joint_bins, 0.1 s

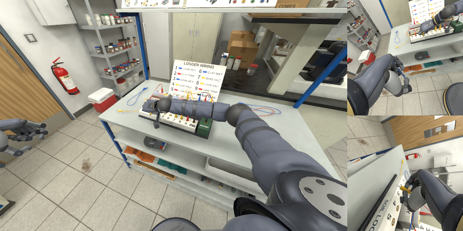R joints 72 34 -83 87 36 -42 6, 700 -113 91, 54 -23 -81, 56 82 14, 0, tips 17 36 105, 19 56 107, 7 45 63, -10 43 56, -22 42 51. L joints 98 76 -87 102 115 -63 0, 499 298 243, -17 -30 -94, -86 51 -1, 14, tips 17 -27 107, 17 -68 108, 6 -43 74, -10 -41 66, -21 -39 60. Torso joints 712. Base. Head -22 42. Camera 128 -31 570, 69 -28 -67, -38 -92 0

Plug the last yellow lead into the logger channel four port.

129 131 125 130 124 134 120 0 128 128 128 128 128 128 128 128 128 128 128 128 128 128 128 128 128 128 128 128 128 128 37 128 128 128 128 128 128 128 128 128 128 128 128 128 128 128 128 128 128 128 128 128
